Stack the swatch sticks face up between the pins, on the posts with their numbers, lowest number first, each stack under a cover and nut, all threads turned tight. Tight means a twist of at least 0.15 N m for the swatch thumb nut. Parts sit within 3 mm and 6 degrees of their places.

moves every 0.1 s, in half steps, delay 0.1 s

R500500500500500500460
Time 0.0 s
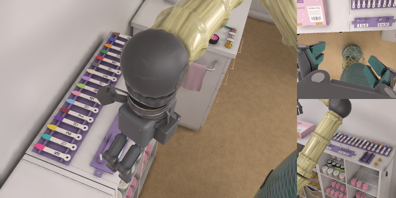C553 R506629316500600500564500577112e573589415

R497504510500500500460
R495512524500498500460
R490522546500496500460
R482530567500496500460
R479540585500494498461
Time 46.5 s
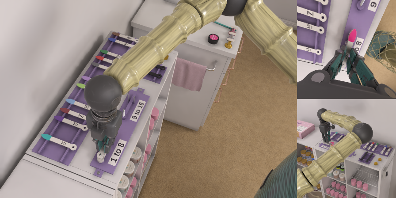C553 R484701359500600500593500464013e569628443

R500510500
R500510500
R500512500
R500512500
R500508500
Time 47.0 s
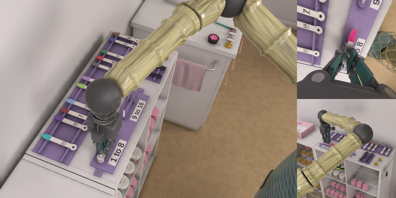C553 R484704359500600500593500464013e569630443

hold
hold
R502500498500500500511
hold
R500500500
hold
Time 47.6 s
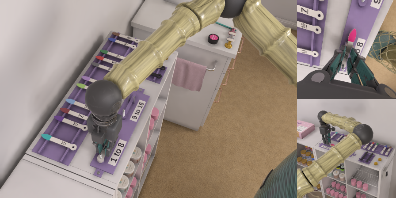C553 R484705359500600500593500464024e569630443

R500498500
R500490500
R500478500
R500468500
R500464502
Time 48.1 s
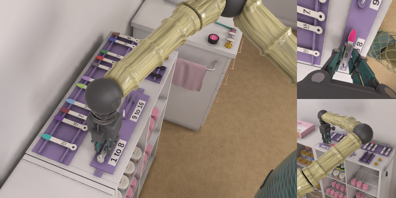C553 R484702359500600500593500464024e569629443

R499468514500492500500
R500474532500482500500
R501482560500472500500
R500488582500460500500
R499494600500450500500
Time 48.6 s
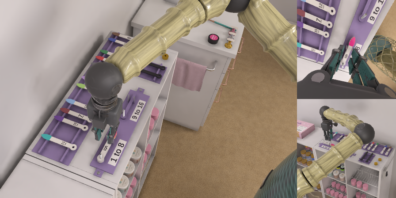C553 R484695366500600500597500476024e574627446

R498500610500446500500
R498502614500444500500
R500500614500442500500e546534544
R500498612500442500500
R500500614502442500500
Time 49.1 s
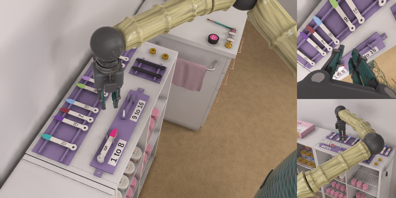C553 R484694396500600499596500527024e586635459

R500500614502442500500
R498502612502444500500
R498504614502444500500
R500506612502444500500
R499516600500448500500
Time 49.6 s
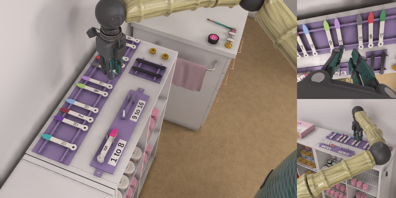C553 R484694428500600500568500573024e597641468

R500528584500456500500
R499540560502468500500e507530510
R500542538502480500500e506530508
R499534520502488500500
R500518508
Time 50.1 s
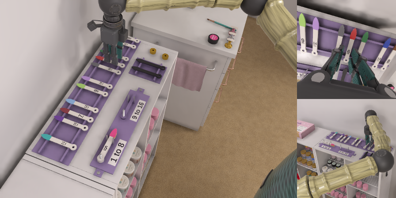C553 R484702449500600499538500593024e602648471

R500506500
hold
hold
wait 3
R498508498
R498516498500498500500
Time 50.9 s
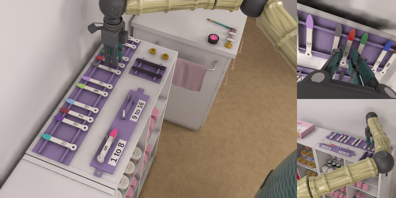C553 R484705450500600500536500593024e602649472

R498516500
R500508500500500500495
R500504498
hold
R500502500
